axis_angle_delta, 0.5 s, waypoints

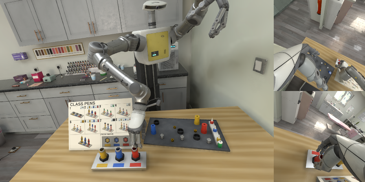R 647 -508 111, 1 3 -100, 58 -82 -2, 37, tips 14 24 134, 26 77 136, 7 77 135, -11 44 71. L 694 -203 585, -43 -54 -73, -79 -17 59, 104, tips 9 10 133, 25 -112 135, 6 -113 135, -11 -113 131. Base. Camera 1109 -708 593, -83 38 -40, 46 88 -12

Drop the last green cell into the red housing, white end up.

right position: 8.2 17.4 -1.1; rotation: -0.02 -0.01 1.00 32.1; gripper: 3.7; thumb: 0.0 0.0 0.0; index: 0.0 0.0 0.0; middle: 0.0 0.0 0.0; ring: 0.0 0.0 -0.1
left position: 0.0 0.0 0.0
base: 0.0 0.0 0.0
